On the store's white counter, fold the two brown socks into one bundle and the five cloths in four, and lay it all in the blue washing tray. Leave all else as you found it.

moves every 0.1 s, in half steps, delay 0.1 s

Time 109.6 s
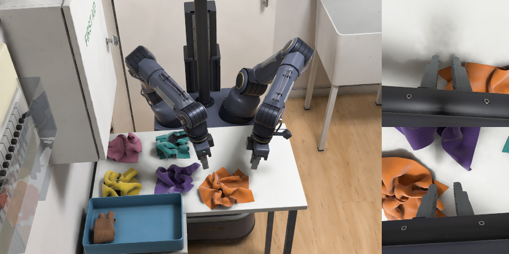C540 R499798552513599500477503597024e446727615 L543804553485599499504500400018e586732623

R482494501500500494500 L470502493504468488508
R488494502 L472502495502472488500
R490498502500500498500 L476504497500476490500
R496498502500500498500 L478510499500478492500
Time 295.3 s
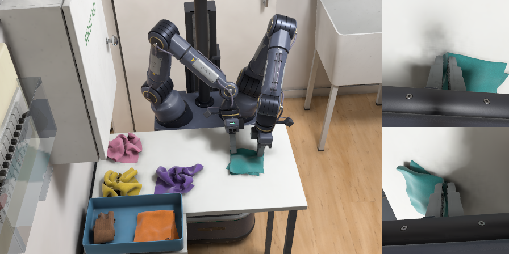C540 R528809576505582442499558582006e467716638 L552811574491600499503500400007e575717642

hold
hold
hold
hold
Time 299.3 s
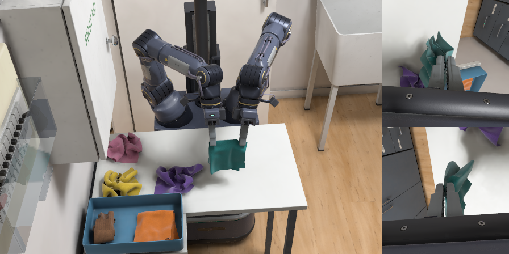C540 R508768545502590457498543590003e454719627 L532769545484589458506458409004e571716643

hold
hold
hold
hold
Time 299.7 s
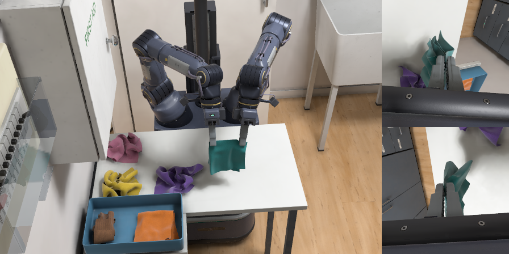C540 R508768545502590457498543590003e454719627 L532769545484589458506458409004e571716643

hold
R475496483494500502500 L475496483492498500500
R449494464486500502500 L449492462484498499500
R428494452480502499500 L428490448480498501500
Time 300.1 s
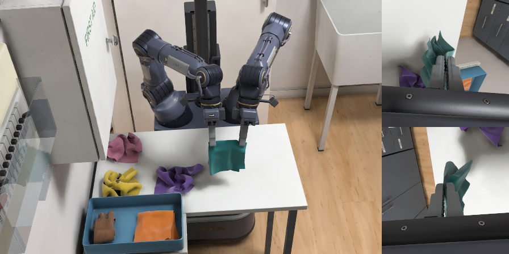C540 R506767543501590456497544590003e453719627 L531769544484588456507456410004e570716642

R420492445478502499500 L422490441476498501500
R418492441476500501500 L418488437474498501500
R418492439474500501500 L418488437474498501500
R420494439474500501500 L420490435474500501500
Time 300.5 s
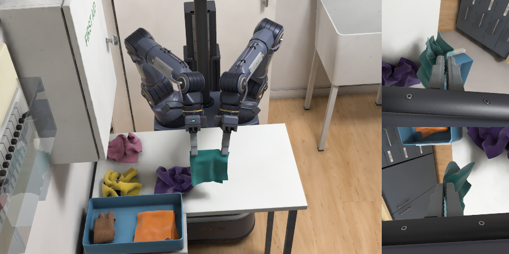C540 R490766531501582443498557582003e446718630 L514767531485580442508443418004e561718634

R422494439476500501500 L422494435474500501500e433518464
R430496442476500501500 L430496438474498503500
R434498442474500501500 L434496440474498503500
R438498442472500499500 L438496440474498503500
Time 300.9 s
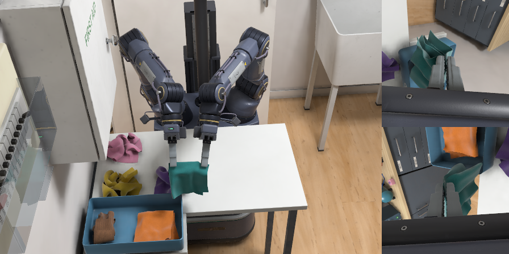C540 R474766518500570429498571570003e440719630 L498766517485569429509429430004e547722626

R438498442472500499500 L440496438472498503500
R442500442474500501500 L442498440474500503500
R448500444476502501500 L448498442476500503500
R454500446480502501500 L456496444478500503500
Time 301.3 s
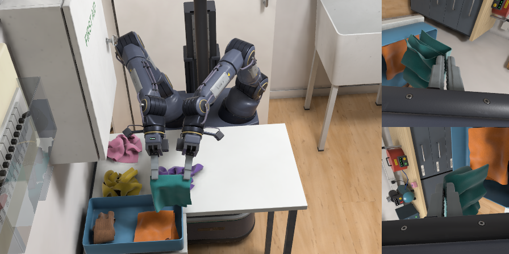C540 R460766505500555417497583555003e437721628 L484766504484554417511418444004e534729619

R460500451484500501500 L462498449480500505500
R465506455488500502500 L470504451484500505500
R471512457490502502500 L473512455486500504500
R477520459492502502500 L477520459488500502500
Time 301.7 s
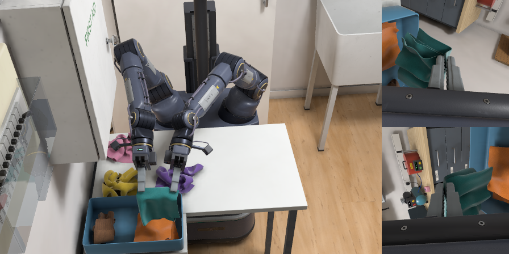C540 R451767493499545411497589545003e436724621 L475767492482542411514412455004e525738612

R479526463 L481526463490500504500
R483528467496500500500 L485528467492500504500
R489522474496500502500 L489522474494502502500
R494512486496500502500 L494510486
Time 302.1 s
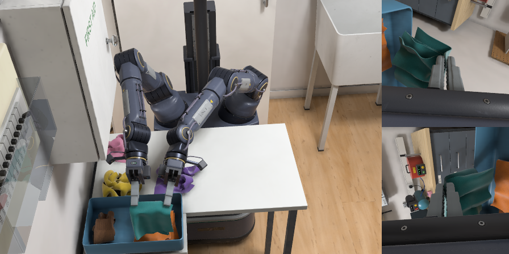C540 R446773485499542409497591542003e437729614 L470772483482536408516409462004e519749606

hold
hold
hold
hold
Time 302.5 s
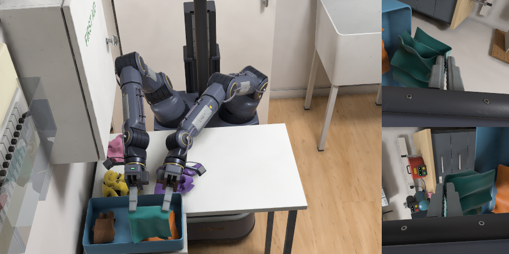C540 R445774483498540408496591540003e438731612 L469774481481534408515409463004e519752604

hold
L504498502
R504496502 L506498502
hold
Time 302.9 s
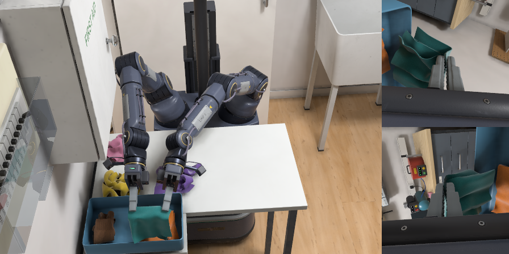C540 R445774483498540409496591540003e438731612 L469774481481534408515409463004e519752604

hold
hold
hold
hold
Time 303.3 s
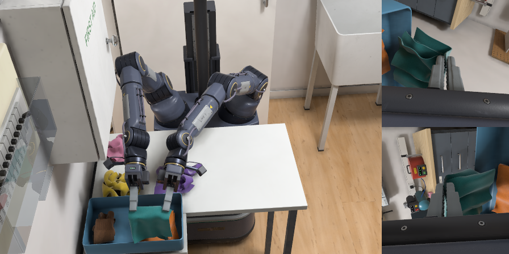C540 R445774482498540409496591540003e438731612 L470774481481534408515409462004e519752604

hold
R502506498502500500500 L504506500
R502516494504500500500 L504518494
R502522492506502500500 L504526492502500500500
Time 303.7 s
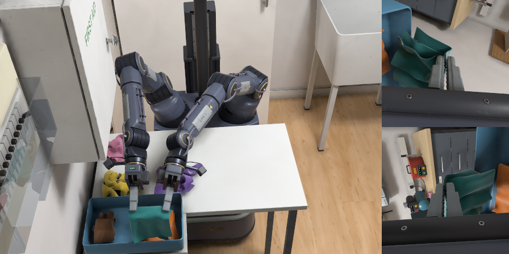C540 R446775482498541409496591541003e437731612 L470774481481534408515409463004e519752604

R502520494508502500500 L502524494504500502500
R502522500510500500500 L504522504508500500500
R502522508512500500500 L504524510512500500500
R501522516516500501500 L501522518516502501500
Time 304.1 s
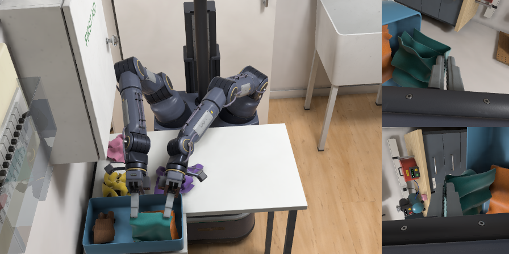C540 R446780481498547412497588547003e436734608 L470780480481538409516410459004e519755602

R501522520518500501500 L501522522520504499500
R501522522518500501500 L501522524522504499500
R501522526518500501500 L503524526522502501500
R501522528518500501500 L503524528520502501500
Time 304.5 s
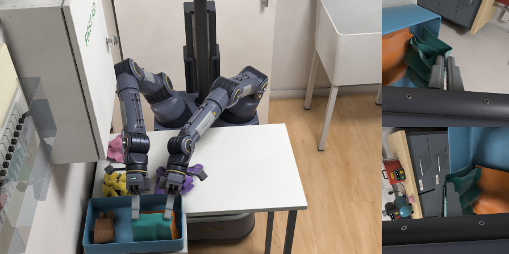C540 R446785484498557418497582557003e433735608 L470786483479550416514417447004e522755601

R501522528518500501500 L501522530520504499500
R501522526518500501500 L501522526520502499500
R501520524516500501500 L501520524518502501500
R501518522514502500500 L501520524516502501500
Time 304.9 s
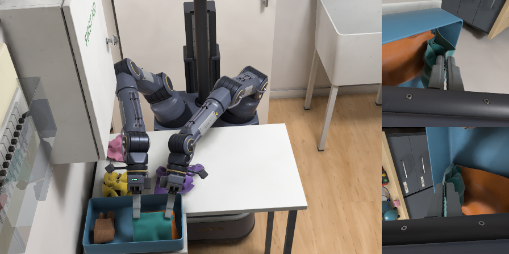C540 R446791490498568426496574568003e432736609 L470791489478562425513425435004e524754600

R501518522514502500500 L503518522516502501500
R501518520514500500500 L503518522516502501500
R501518520514500500500 L501518522514502500500
R501518522514500500500 L501518522514502498500
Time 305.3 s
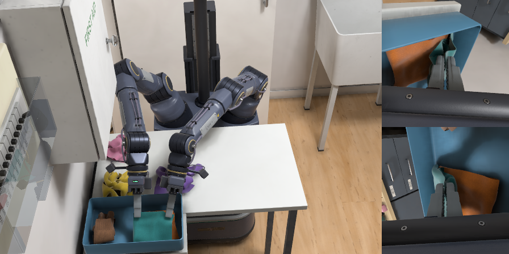C540 R446795494497575434497566575003e431736608 L470795493477570433512434426004e525755599

R501518522514500500500 L501520522514502498500
R499520522514500498500 L501522522514502498500
R501520520514500498500 L501520522514502498500
R501518520512500498500 L501516520512500498500
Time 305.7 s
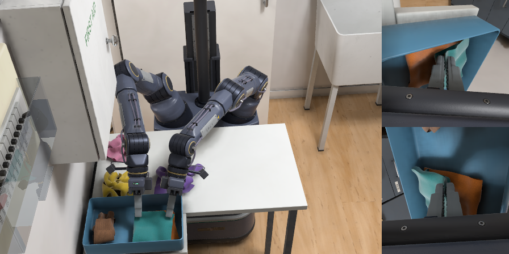C540 R445799498497581442497558581003e431737608 L470800497477577441511441420004e525756599

R501514516510500500500 L503512516510500500500
R502506510506500500500 L502506512
hold
R502498502502500500500
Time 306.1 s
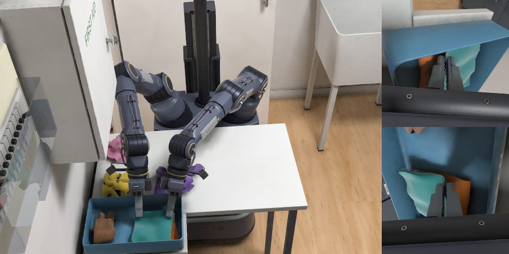C540 R445803501498585448497552585003e430737607 L469803500476581446510447416003e525757598

hold
hold
R500496504500500500510 L504498502502500500510
R500496504500500500506 L504498502502500500506
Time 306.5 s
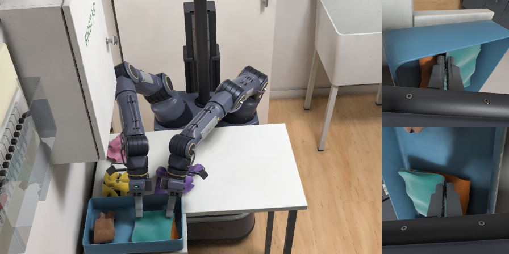C540 R445803501498586448497551586003e430738607 L469803500477581446510447416003e525757598

R500496502502500500500 L502496504
R502498502502500500510 L502496504502500500511
L502496504
R502494504 L502494504
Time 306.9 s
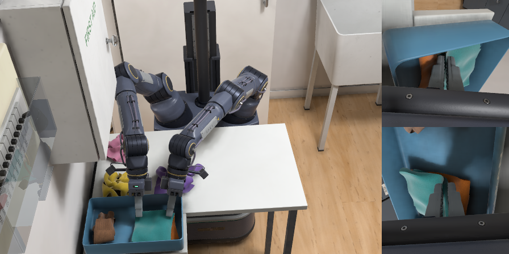C540 R445803501498586449497551586010e430738607 L470802500477582447510448415003e524758598

R502484508498500500500 L504484508496500500500
R506474514494500500507 L506474514494500500506
R507464520492500502500 L509464522492500500500
R509458526490500500500 L511458528490500500500
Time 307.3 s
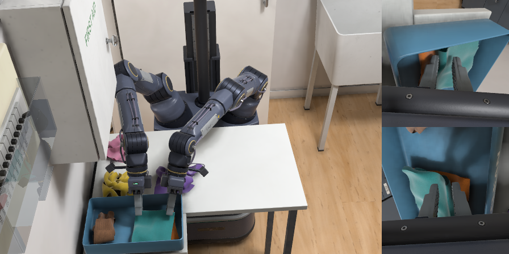C540 R445800502498585448497552585020e430736609 L470800501477581446510447416020e526754599

R517456537488500500500 L519452539492498500500
R525456543488498498506 L527452545496498500500
R529460545490498498500 L532454547498500500500
R527468541494500498500 L531462545
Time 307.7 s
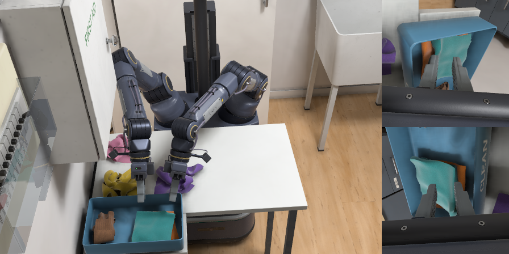C540 R448791509499581441497559581026e429728618 L474790508478578441511442419020e532740607

R519482527496500498500 L521476529
R508492512 L510490512500500500500
hold
R500498500
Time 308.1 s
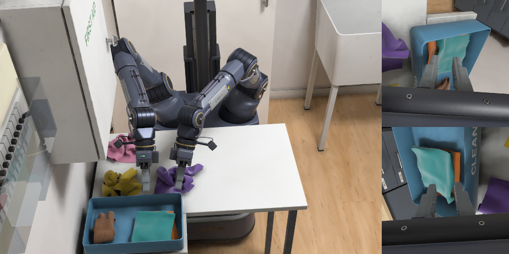C540 R452787515500578438498562578026e429724624 L478785514477578441510442419020e537733613

R502498504502500500500 L504498504
R507500518508500500500 L515498521510500498500
R513502532516502499500 L529498541520500495500
R519502541522504497500 L538498555526502493500
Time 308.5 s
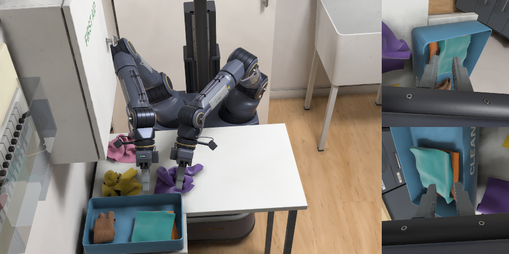C540 R452787516500580440498560580026e429724625 L479786516478579443510444418020e538733613

R519504545528504497510 L542500563530502493500
R517506545528504497500 L544498564530502493500
R515508539526504497500 L542500563530502493500
R511512530526504497500 L538506565528502493500
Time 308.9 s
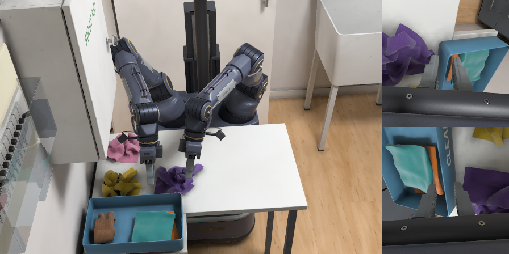C540 R456788525501590456502544590030e430724624 L487785528482590461507461408020e543730615

R507516522526504499500 L536510567526500493500
R507522520526506499500 L534516569526500493500
R507524518522506499506 L532520565524502493500
R506524514520506499500 L528520559522502495500
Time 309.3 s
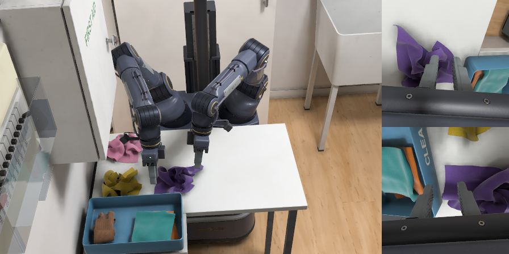C540 R457792530501597474506526596036e432727619 L495788542486597480505480402020e548727618

R504520512516504501500 L522518549518500497500
R502510508510502500500 L515510529510500496500
hold
R500498502
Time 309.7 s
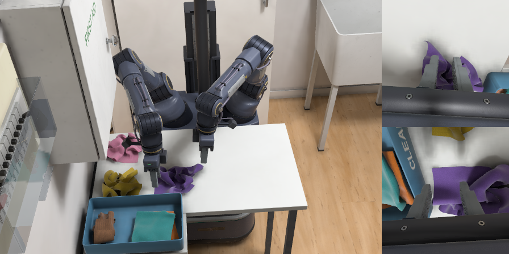C540 R458797532501599486509514599042e434730615 L499792551489599492503492400020e551726620

hold
hold
hold
L500500502
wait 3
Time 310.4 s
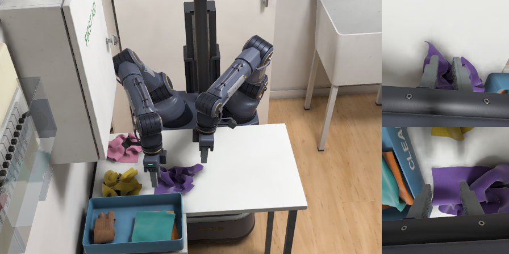C540 R458797532501599486509514599042e434730615 L499792552490599492503493400020e551726620

R500502502 L498502504502490500500
R500504502502500500500 L494506506504480498507
R500506502504500500500 L492510506506472496500
R500508500504500500500 L492510506506468496511
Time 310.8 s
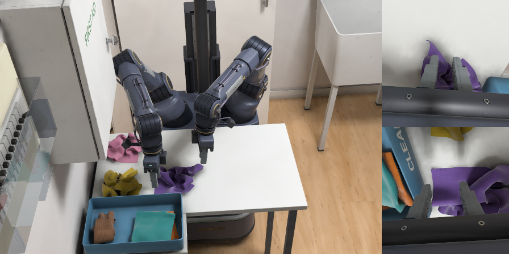C540 R458797532501599487509513599042e434730614 L498793552491599493513495401020e550726619

R500510500506500500500 L492510508506468496500
R500508502506500500500 L490512510506466496500
R500508502504500500500 L490512508506464496500
R500510502504500500500 L492514508506462496500
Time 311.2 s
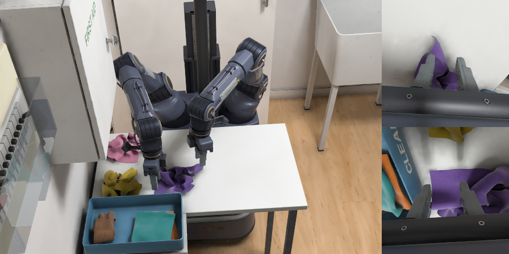C540 R458799532501600491509509599042e434732612 L496796553496600497537499407031e545727619

R500512502506500500500 L492516508504464496500
R500512502506500500500 L492516508502464496507
R502512502504500500500 L492518508502466496500
R502512502504500500500 L492518506502470498500
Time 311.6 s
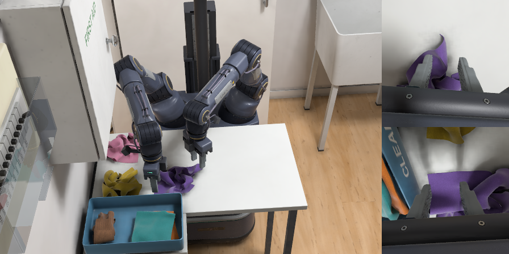C540 R458802532501600495509505599042e435734610 L494799555499600499561500421038e541728618

R502516502506500500500 L494524504502472500500
R500520502 L496528504500472500500
R500522502504500500500 L498530506500476500500
R500520502504500500500 L498528506500482500500
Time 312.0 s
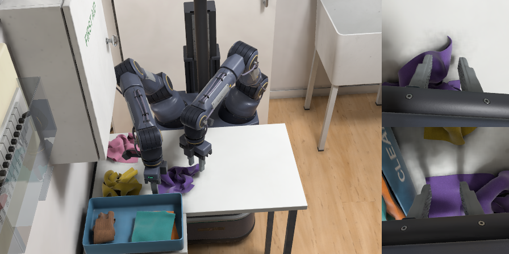C540 R458806532501600498509502600042e435735608 L493805555500600500576500436038e538729618

R502516500 L500522502500490500500
R502512502 L500514502
R502510502 L500510502
R502508502 L500508502
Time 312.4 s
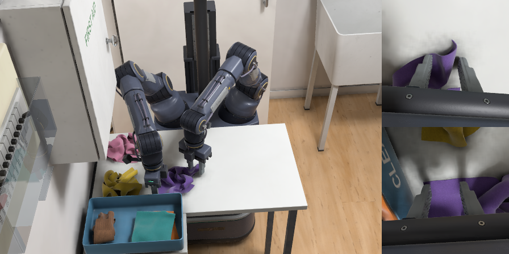C540 R458810532501600500509500600042e435737606 L492809555500600500580500441038e537730617

R502506502 L502506502
R502504502 L502504502
hold
hold
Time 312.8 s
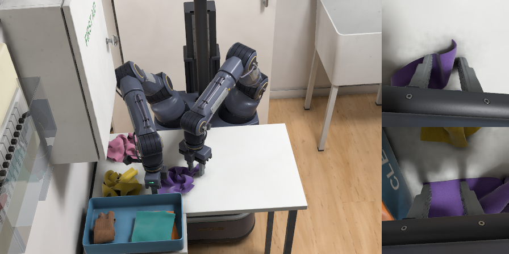C540 R458811532501600500509500600042e435737606 L492811555500600500580500440038e537730617

hold
hold
R502502502500500502493 L502500502500500500496
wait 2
R502502502500500500504 L500498502
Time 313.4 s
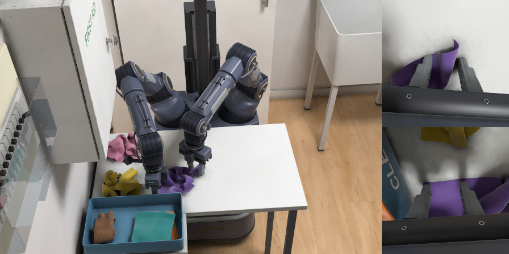C540 R458811532500600500509500600042e436737605 L492811555500600500580500440036e537730617

hold
hold
R500502502500500500496 L502498502498500500496
hold
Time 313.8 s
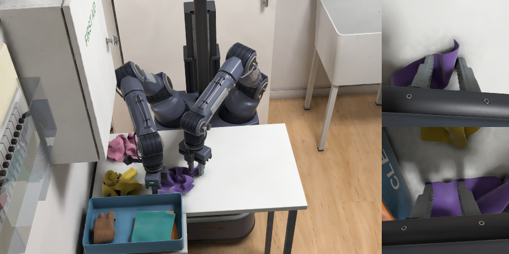C540 R458811531500600500509500600036e436737605 L492811555500600500580500440031e536730616

hold
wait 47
R502502502500500500495 L500500502500500500493
hold
hold
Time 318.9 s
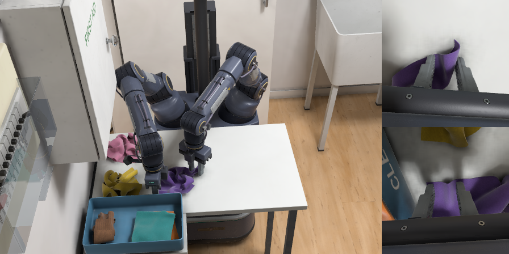C540 R458811531500600500509500600031e436737605 L492811555500600499580499440030e537730617

L502498500500500502504
hold
L502500502500500500503
hold
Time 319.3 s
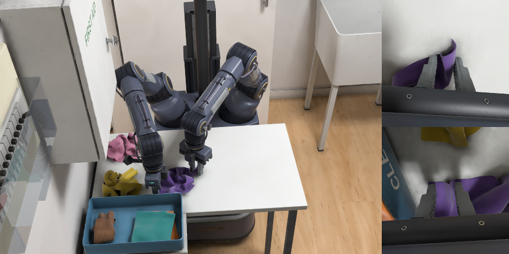C540 R458811531500600500509500600027e436737605 L493811555499600500580500441026e537730617

R502502504500498500496 L500498502500500500493
hold
hold
R500502502
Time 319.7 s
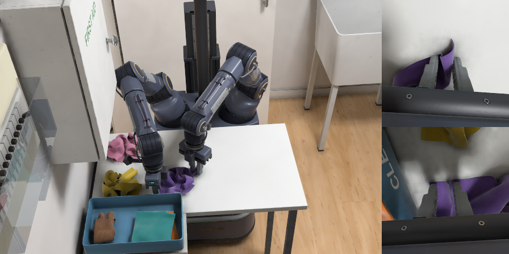C540 R458811532500600500508500600023e435737605 L492811555500600500580500441019e537730617

L502500502500500500503
hold
R502502502500500500495 L500500502500500500497
L500498502
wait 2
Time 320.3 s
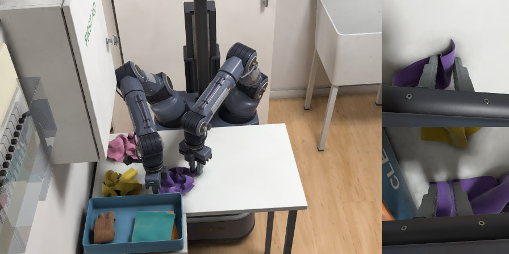C540 R458811531500600500508500600023e435737605 L492811555500600500580500441017e537730617

hold
hold
R500502502500500500495 L502500502500500500496
hold
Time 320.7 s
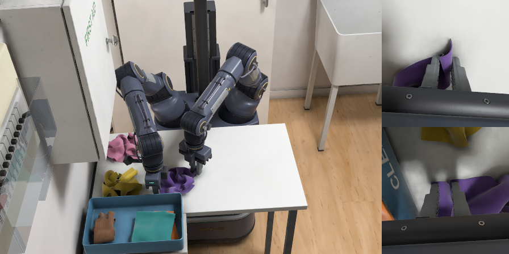C540 R458811531500600500508500600018e435737605 L492811555500600500580500441016e537730617

R500502504500500500496 L502498502500500500497
hold
R502502502
R502502502500500500497 L500500502500500500497
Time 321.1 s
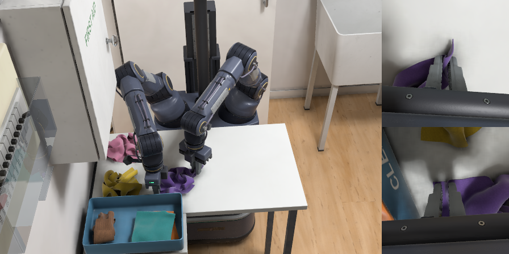C540 R458811532500600500508500600009e435737606 L492811555500600500580500441009e537730617

hold
R500502502500500500495
hold
hold
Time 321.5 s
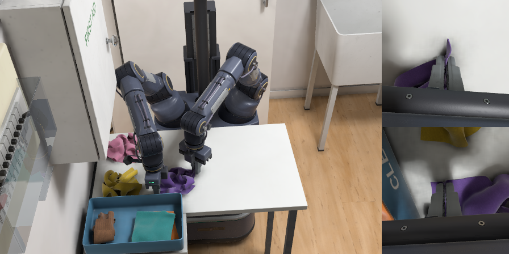C540 R458811532500600500508500600002e435737606 L492811555500600500580500441004e537730617

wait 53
R502500502 L506496508
R502496502 L510492514
R504494504 L511490518
R504492504 L511492520
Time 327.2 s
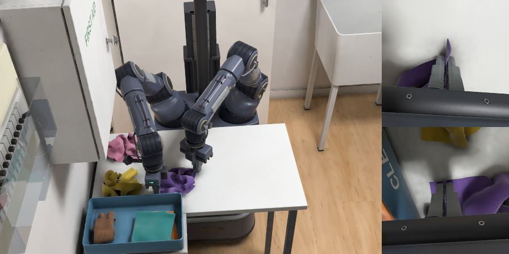C540 R458811532500600500508500600002e435737606 L493810557500600500580500440004e538729618

R506494504 L513496524500498500500
R506496504500498500500 L515496527
R508498504500496500500 L517498531500496500500
R508498504500494500500 L519498533500494500500
